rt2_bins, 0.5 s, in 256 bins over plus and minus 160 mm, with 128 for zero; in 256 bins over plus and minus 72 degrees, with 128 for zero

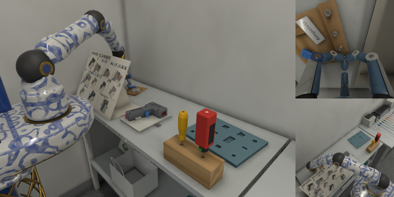R 560 306 814, -1 1 -100, -89 46 1, 4, tips 0 -10 132, 8 5 132, -9 5 132. Base. Camera -73 -743 1303, 57 71 -42, 77 -64 -5

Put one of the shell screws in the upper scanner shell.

0 127 112 168 128 128 128 255 128 128 128 128 128 128 128 128 128 128 128 128
